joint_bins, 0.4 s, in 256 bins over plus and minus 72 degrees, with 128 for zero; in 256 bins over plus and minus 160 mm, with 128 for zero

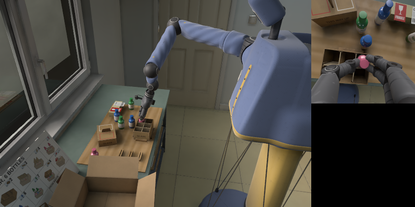R joints 97 36 -118 117 -66 -23 -106, 715 -176 116, 29 -6 -96, 7 -99 8, 14, tips 0 -19 176, 15 16 178, -15 18 179. Torso joints 736. Base. Camera 396 1185 1060, 14 -84 -52, -99 -17 1

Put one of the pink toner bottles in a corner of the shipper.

126 128 128 127 129 127 127 1 128 128 128 128 128 128 128 128 128 128 128 128 128
